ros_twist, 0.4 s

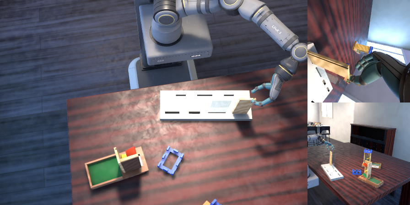R 469 264 214, -15 -75 -64, 99 -15 -5, 26, tips 12 20 104, 17 58 105, 3 58 106. Base. Camera 936 -139 1398, -39 3 -92, 14 99 -3

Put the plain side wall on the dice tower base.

twist: {linear: {x: -0.008, y: -0.028, z: -0.062}, angular: {x: 0.00, y: 0.00, z: 0.00}}
gripper: {position: 0.026}
thumb: {thumb_x: 0.000, thumb_y: 0.000, thumb_z: 0.000}
index: {index_x: 0.000, index_y: 0.000, index_z: 0.000}
middle: {middle_x: 0.000, middle_y: 0.000, middle_z: 0.000}
cmd_vel: {linear: {x: 0.000, y: 0.000}, angular: {z: 0.000}}
